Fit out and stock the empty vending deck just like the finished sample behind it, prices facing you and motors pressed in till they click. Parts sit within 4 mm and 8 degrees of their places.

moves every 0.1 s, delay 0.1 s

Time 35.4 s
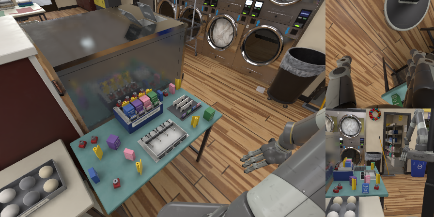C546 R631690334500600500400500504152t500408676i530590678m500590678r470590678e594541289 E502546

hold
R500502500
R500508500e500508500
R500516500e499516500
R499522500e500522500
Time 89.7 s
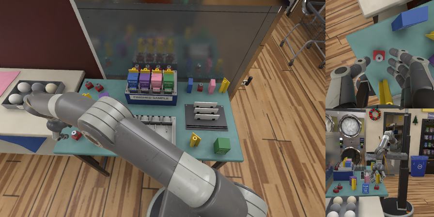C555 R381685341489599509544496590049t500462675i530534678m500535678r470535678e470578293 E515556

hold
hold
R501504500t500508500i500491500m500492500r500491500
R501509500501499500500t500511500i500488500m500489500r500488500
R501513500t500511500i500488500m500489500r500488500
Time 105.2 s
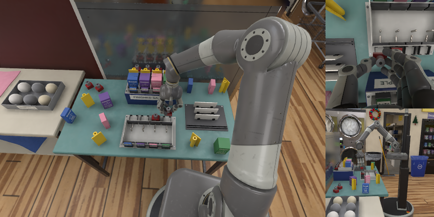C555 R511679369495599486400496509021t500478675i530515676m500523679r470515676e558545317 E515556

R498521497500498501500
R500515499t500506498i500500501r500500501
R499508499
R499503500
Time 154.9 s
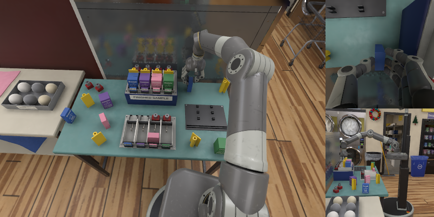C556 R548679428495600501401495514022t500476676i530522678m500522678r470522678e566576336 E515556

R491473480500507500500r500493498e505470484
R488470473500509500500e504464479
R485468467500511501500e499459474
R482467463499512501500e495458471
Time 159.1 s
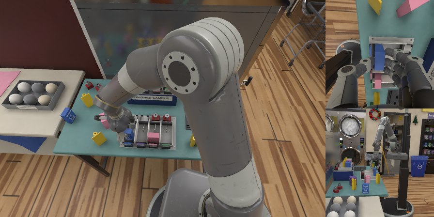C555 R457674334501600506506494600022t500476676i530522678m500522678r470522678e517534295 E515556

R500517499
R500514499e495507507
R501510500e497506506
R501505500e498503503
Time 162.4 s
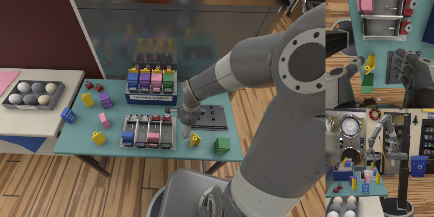C555 R533669339500600504508496600082t500446676i530552678m500552679r470552678e549521280 E515556

R553500486
R552501485
R552502483499501499500
R550503482
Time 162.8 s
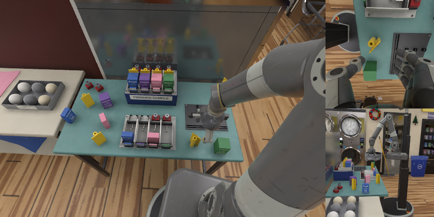C555 R557669333500600503509497600082t500446676i530552678m500552679r470552678e555520274 E515556

R545504482
R539505483
R530507486499500499500
R522508489
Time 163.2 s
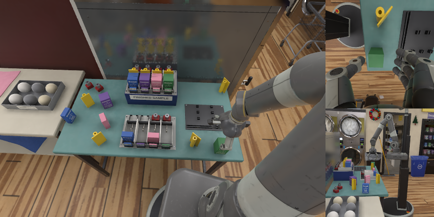C555 R574671326500600503509497600082t500446676i530552678m500552679r470552678e560519271 E515556

R513510494
R505511498
R500508500
R499504501
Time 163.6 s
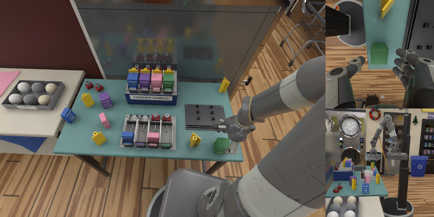C555 R580676323500600502509498600082t500446676i530552678m500552679r470552678e564521275 E515556

R500501500
hold
hold
hold
R500503500t500508500i500492500m500492500r500492500e507502502
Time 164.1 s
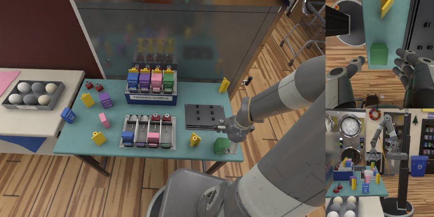C555 R580676323501600502509498600082t500446676i530552678m500552679r470552678e564521276 E515556

R501507499500500501500t500512500i500488500m500489500r500488500e509503505
R502511499i500488500m500488500r500488500e508505509
R500512500500499500500t500512500i500488500m500488500r500488500e507506511
R499512500t500503499i500498499m500498499r500498499
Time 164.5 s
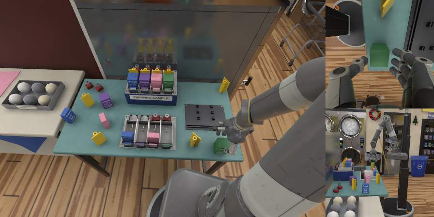C555 R581680323500600502509498600062t500456676i530541678m500542679r470541678e567522278 E515556

R500510500t500511498i500495499m500494499r500494499
R501507500t500503499i500499499m500498499r500498499
R500504500t500511498i500494499m500493499r500494499
R500502500t500517496i500490499m500490498r500490498
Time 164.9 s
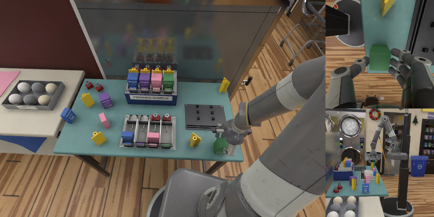C555 R581683323500600501508499600053t500461675i530538677m500538678r470537678e570524282 E515556

Rt500522494i500488498m500488498r500488498
Rt500521495
Rt500520495
R500500500t500517496i500491499m500490499r500491499
R500493500m500491499
R499484500t500516497i500492499
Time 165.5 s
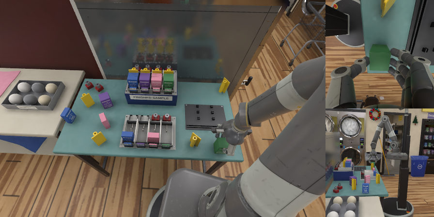C555 R581683323500600502508498600051t500462675i530536678m500536678r470536678e570524282 E515556

R495475501t500515497r500492499
R488470502t500514497m500492498
R480466504t500513497i500493498
R473463505m500493498r500493498
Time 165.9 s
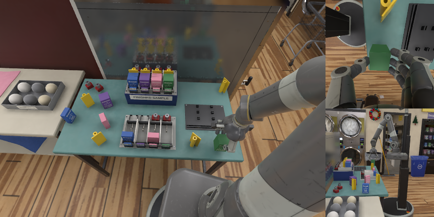C555 R577672323500600502509498600051t500462675i530536678m500536678r470536678e563520273 E515556

R468461506t500512498i500494499
R464462507500499501500
R459470508r500493499
R453479509
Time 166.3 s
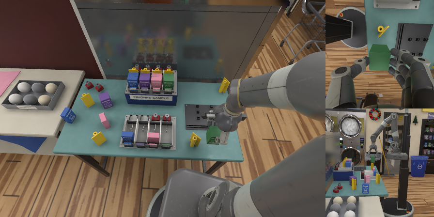C555 R562655326500600503508497600051t500461676i530536678m500536678r470536678e550516258 E515556

R450488510500499500500
R448496511
R447501510500499501500
R447503510
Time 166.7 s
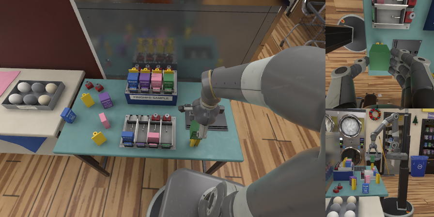C555 R540651330501600503507497600051t500461676i530536678m500536678r470536678e546516255 E515556

R448505510500499501500
R450506510
R456508509501499501500
R464509507
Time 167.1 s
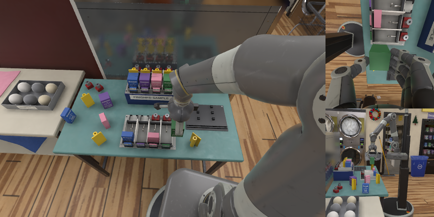C556 R518654335501600502506498600051t500461676i530536678m500536678r470536678e547517265 E515556

R474511504
R483513503
R493519501
R498523500
